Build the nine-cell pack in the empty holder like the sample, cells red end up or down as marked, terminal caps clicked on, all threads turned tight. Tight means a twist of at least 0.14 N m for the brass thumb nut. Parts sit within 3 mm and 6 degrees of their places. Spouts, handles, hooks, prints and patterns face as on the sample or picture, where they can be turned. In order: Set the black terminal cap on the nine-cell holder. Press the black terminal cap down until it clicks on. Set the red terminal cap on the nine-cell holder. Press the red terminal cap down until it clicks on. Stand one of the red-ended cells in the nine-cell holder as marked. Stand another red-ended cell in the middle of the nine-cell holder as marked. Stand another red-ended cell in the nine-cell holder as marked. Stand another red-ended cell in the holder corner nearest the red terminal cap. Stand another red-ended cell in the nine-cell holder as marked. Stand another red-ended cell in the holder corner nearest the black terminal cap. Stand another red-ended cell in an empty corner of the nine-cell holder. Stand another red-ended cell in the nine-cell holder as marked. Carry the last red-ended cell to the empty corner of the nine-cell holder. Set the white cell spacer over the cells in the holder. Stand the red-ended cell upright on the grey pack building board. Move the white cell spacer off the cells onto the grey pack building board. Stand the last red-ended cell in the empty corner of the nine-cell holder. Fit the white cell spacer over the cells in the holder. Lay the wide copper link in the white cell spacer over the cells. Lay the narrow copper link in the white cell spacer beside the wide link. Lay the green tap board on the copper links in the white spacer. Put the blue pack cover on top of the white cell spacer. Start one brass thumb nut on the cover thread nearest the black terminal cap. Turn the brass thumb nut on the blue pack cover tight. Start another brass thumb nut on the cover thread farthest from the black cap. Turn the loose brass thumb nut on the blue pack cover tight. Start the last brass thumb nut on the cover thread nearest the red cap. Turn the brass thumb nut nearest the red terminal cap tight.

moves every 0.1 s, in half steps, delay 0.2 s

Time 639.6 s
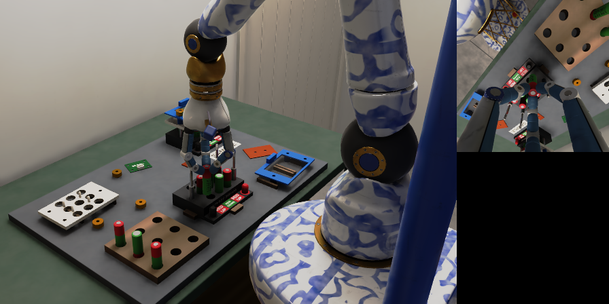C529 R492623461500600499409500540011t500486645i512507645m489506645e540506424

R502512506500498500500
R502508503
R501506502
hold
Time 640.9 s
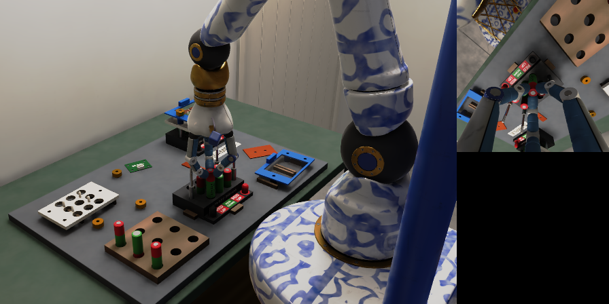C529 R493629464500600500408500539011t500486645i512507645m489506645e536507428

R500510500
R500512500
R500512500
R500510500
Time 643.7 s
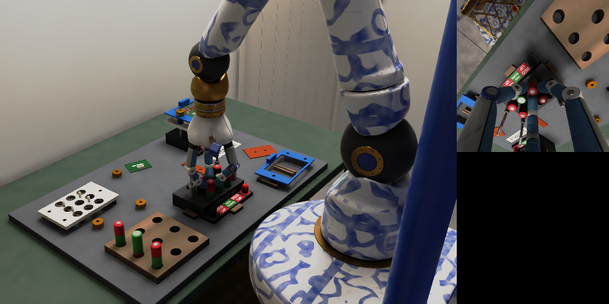C529 R492633464500600500408500539017t500483645i515508645m486508645e533508430

R451452458500522500500m497502501
R426488438500532500500t500498501i502501501
R416512430500536500500
R415520429500536500500m499501501
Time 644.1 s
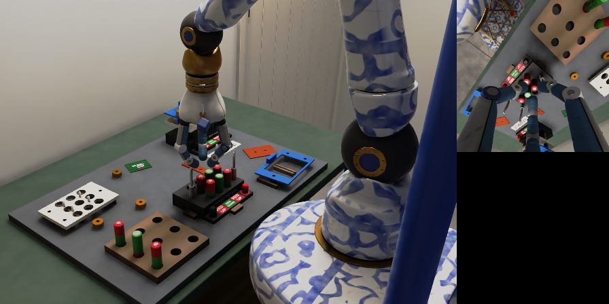C529 R487620459500600500412500547020t500482645i516509646m484509646e539506424

R417524428500536500500
R418526429498536501500
R423524433499536503500
R431520442499530503500
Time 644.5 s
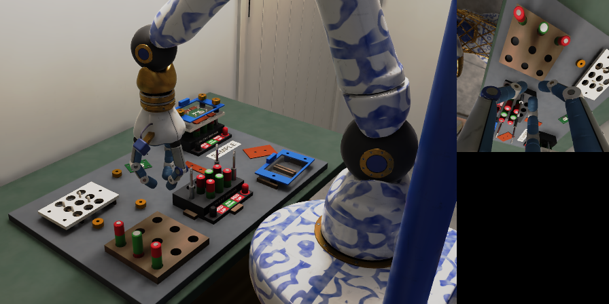C529 R469624444501600501428500569023t500481646i517509647m483510647e528509423

R452514460498520501500
R473508477498512501500
R486504490501506502500
R491502494501504502500
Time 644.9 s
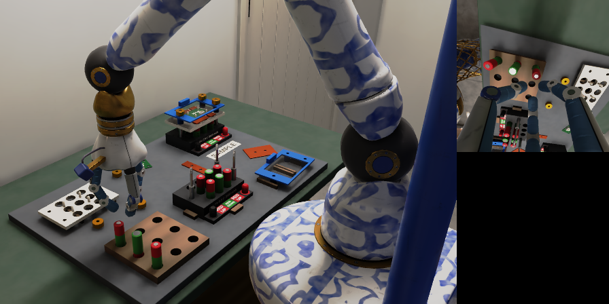C529 R454628432501600500445500583023t500481646i517509647m483510647e516514419

R495500496
R499500498
hold
hold
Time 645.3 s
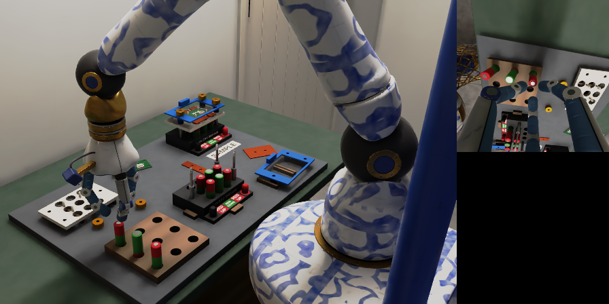C529 R452629430500600500448500585023t500481646i517509647m483510647e515515418

R500502500t500499500i501501500
R499516498t500497500i502502500m498501500
R498530497
R499532498
R502526499
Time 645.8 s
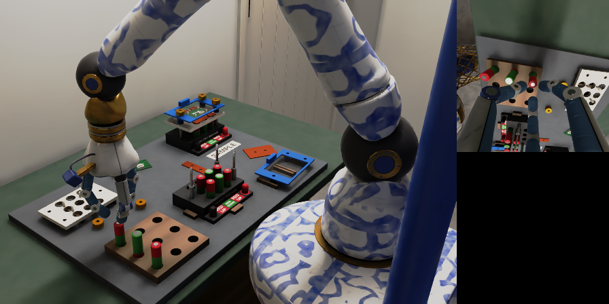C529 R452630429500600500448500585025t500480646i518510647m482510647e514516419

R500514500
R500504500
hold
hold
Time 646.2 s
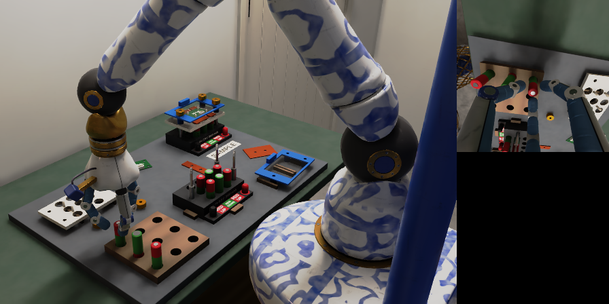C529 R452636429500600500448500585028t500478646i519511647m481511647e511518419

Rt500504500i496497500m505497500
hold
Rt500504501i496497500
Rt500504501i495497500m505497500
Rt500505500
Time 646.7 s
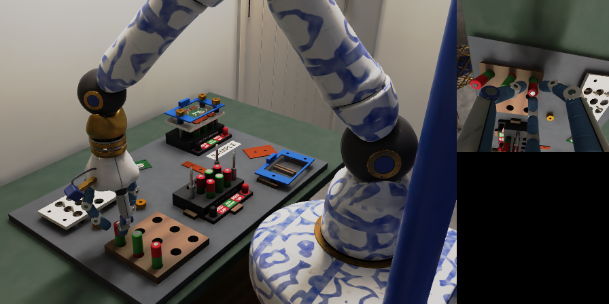C529 R452636429500600500448500585023t500480646i517510647m483510647e511517419

Rt500504498i495497498m505497498
Rt500509495i488493493m512493493
Rt500512493i484491489m517490489
R500496500t500512494i484491490
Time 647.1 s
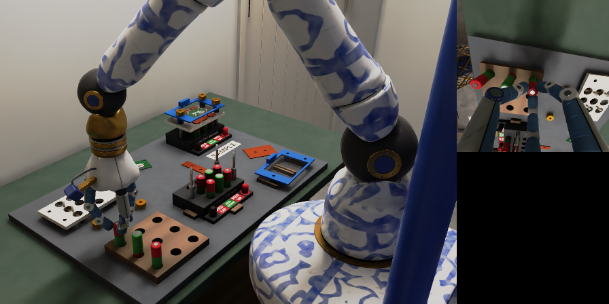C529 R452636429500600500448500585015t500484647i513508647m487508647e511517419

R500490500t500515492i480489487m520488486
R501478502t500518491i478488485m523487484
R502462503t500518490i477487484m524486483
R514450522500510500500
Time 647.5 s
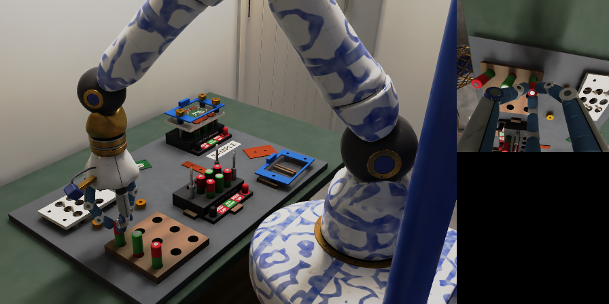C529 R452634429500600500448500585012t500485646i512506646m488507646e512517419

R538450554500526500500
R559456579500540500500
R566462591499548498500
R570466596499550498500
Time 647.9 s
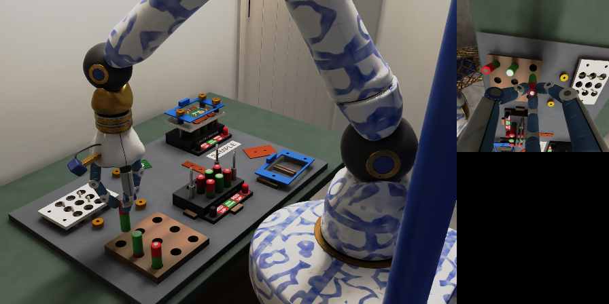C529 R456625435500600500456499590011t500486646i512506646m488507646e519513420

R569468598500550500500
R571468597502550499500
R572468599501550497500
R569470598501550497500
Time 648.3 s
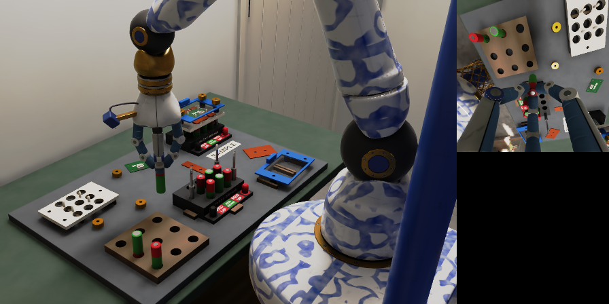C529 R471617455499600499491500600011t500486646i512506646m488507646e530508423

R570474600502550499500
R557506580502540499500
R531558544502522499500
R509578518502510499500
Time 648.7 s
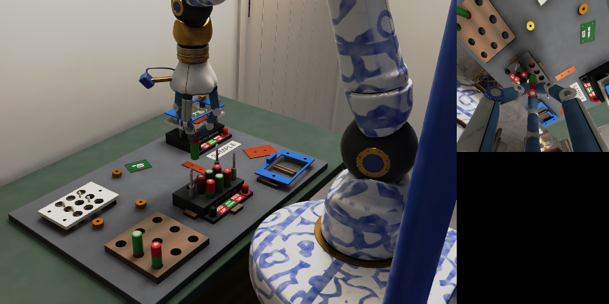C529 R486611477499600500529501596011t500486646i512506646m488507646e535507427

R501558504
R502534499
R501518497
R500510500
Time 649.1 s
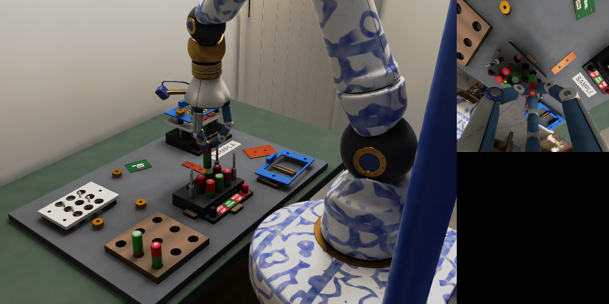C529 R491624483500600500540500592011t500486646i512506646m488507646e528511433

hold
R500502500
hold
hold
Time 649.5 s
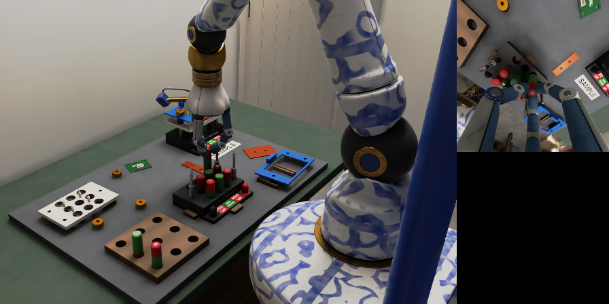C529 R491626483500600500540500592011t500486646i512506646m488507646e528511433

hold
R500502500
R498506501
R498510501
R498510501
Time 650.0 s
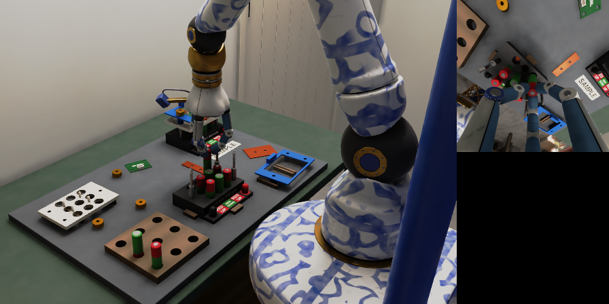C529 R490627483500600500540500592011t500486646i512506646m488507646e527511433

R500510500
R500510500
R500512500
R499512498
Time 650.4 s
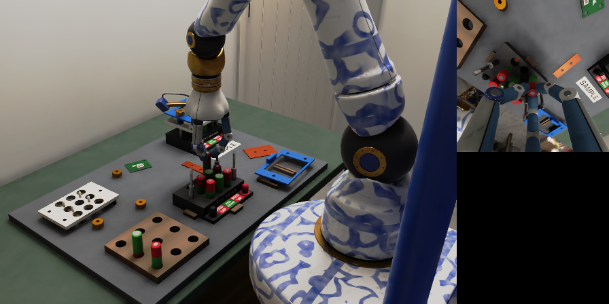C529 R490629483500600500540500592011t500486646i512506646m488507646e526512434

R499510498
R500510500
R500510500
R500510500
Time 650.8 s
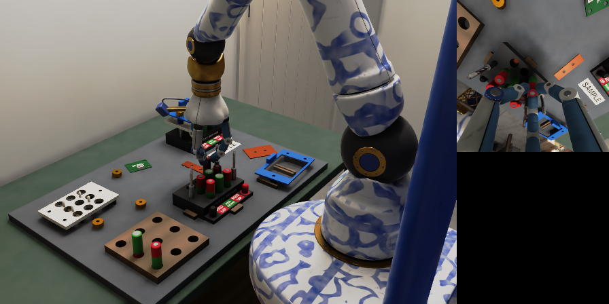C529 R490632483500600500540500592011t500486646i512506646m488507646e525513435

R502510499
R500508500
R500506500
hold
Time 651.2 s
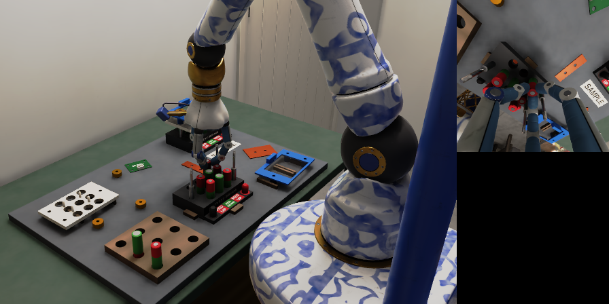C529 R490634483500600500540500592011t500486646i512506646m488507646e523514436

hold
Rt500514493i481490488m519488487
Rt500505497i492496496m508495496
Rt500499500i501500500m499500500
Rt500499500m499501500
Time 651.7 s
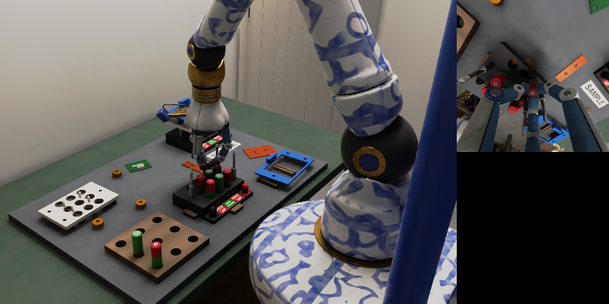C529 R490635483500600500540500592012t500485646i512507646m488507646e523514436

Rt500499500i502501500m499501500
Rt500498500m499501500
Ri501501500
Ri501501500m499501500
R500498500t500501500
R500482500t500501500i501501500m498501500
R499462498t500499500i502501500
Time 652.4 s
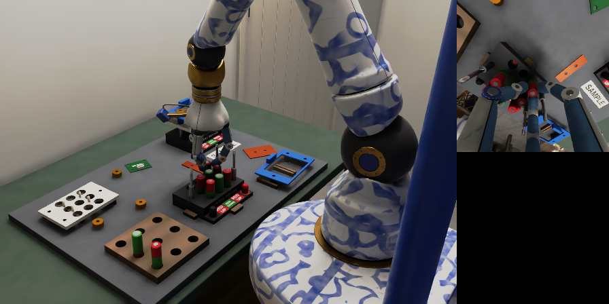C529 R490635483500600500540500592018t500482646i514508646m486509646e523514436

R492440484
R481426464500498500500m499500500
R470444436499496498500m499500500
R458476410499496498500t500499501i501500501
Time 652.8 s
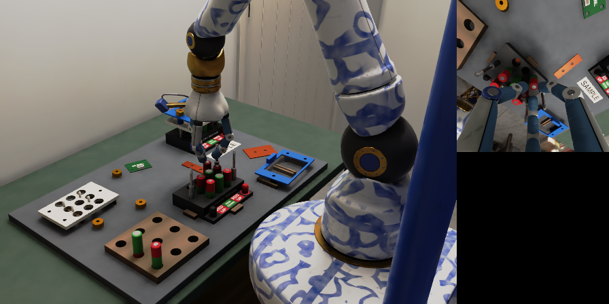C529 R489627482500600500540500592021t500482646i516509646m484510646e527511433

R452498397499496498500
R450502394500496500500
R451504396498496501500
R451504396498496501500
